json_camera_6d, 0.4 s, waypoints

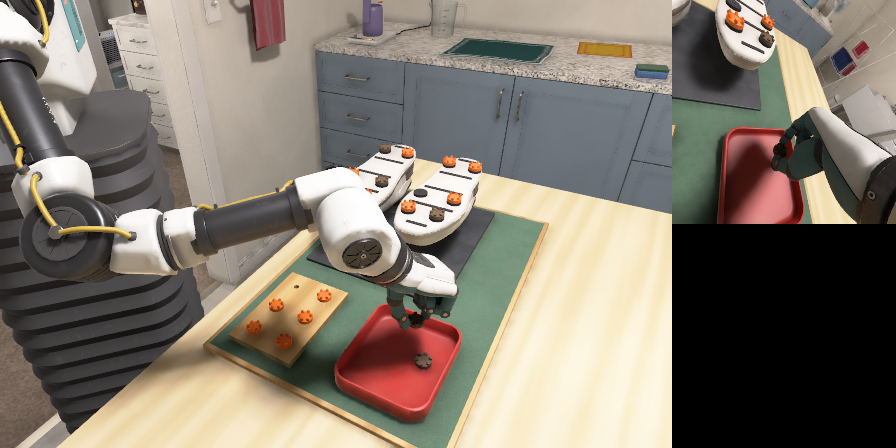R 114 132 695, 4 82 56, 89 -29 36, 10, tips 15 30 124, 15 65 126, 6 45 65, -10 42 58, -22 41 53. Base. Camera 1445, -4 -83 -56
{"arm": {"position": [0.114, 0.132, 0.695], "rotation": [-0.459, -0.486, 0.744, 0.888, -0.289, 0.359], "gripper": 0.010, "thumb": [0.015, 0.030, 0.124], "index": [0.015, 0.065, 0.126], "middle": [0.006, 0.045, 0.065], "ring": [-0.010, 0.042, 0.058], "little": [-0.022, 0.041, 0.053]}, "base": [0.000, 0.000, 0.000]}

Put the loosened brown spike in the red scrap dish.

{"arm": {"position": [0.114, 0.136, 0.698], "rotation": [-0.452, -0.485, 0.749, 0.891, -0.285, 0.353], "gripper": 0.000, "thumb": [0.016, 0.036, 0.122], "index": [0.016, 0.058, 0.123], "middle": [0.006, 0.045, 0.065], "ring": [-0.010, 0.042, 0.057], "little": [-0.021, 0.041, 0.052]}, "base": [0.000, 0.000, 0.000]}
